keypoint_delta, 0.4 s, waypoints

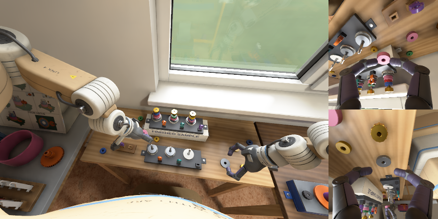R 257 555 160, -37 91 16, -39 0 -92, 46, tips 0 -32 130, 0 31 130. L -86 501 259, 25 91 32, -78 -1 63, 24, tips 0 22 130, 0 -19 131. Base. Camera 584, 0 79 61, 100 0 0

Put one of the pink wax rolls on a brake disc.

R500500500t500500500i500500500 L537489487538501476502501483t500491495i500513493 B500500500
